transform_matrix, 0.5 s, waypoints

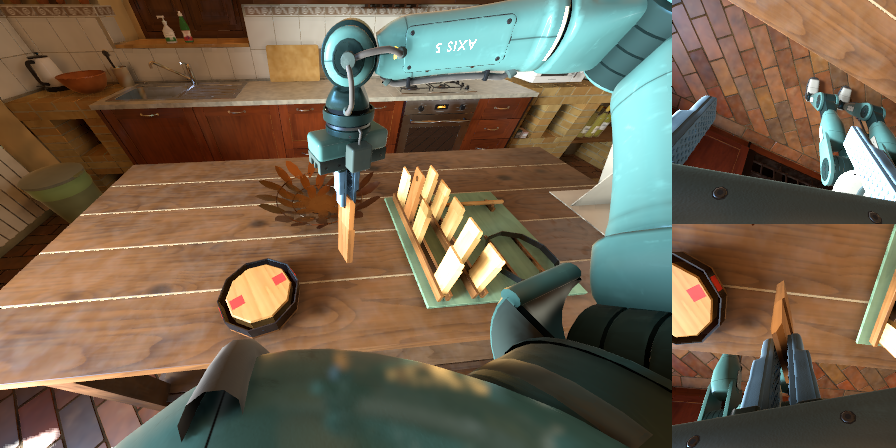R 400 -163 257, -1 -1 -100, 7 -100 1, 9. L 341 430 378, 0 1 -100, 1 -100 -1, 110. Base. Head -21 45. Camera 106 -29 509, 66 -26 -70, -36 -93 0
right matrix: 0.997 0.071 -0.012 0.400 0.071 -0.997 -0.008 -0.163 -0.013 0.007 -1.000 0.257; gripper: 0.009
left matrix: 1.000 0.008 -0.001 0.341 0.008 -1.000 0.006 0.430 -0.001 -0.006 -1.000 0.378; gripper: 0.110
base: 0.000 0.000 0.000
head: -0.367 0.780

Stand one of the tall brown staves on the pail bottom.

right matrix: 0.968 0.249 -0.010 0.427 0.249 -0.968 0.001 -0.032 -0.009 -0.003 -1.000 0.241; gripper: 0.000
left matrix: 1.000 0.008 -0.001 0.341 0.008 -1.000 0.006 0.429 -0.001 -0.006 -1.000 0.378
head: -0.365 0.780
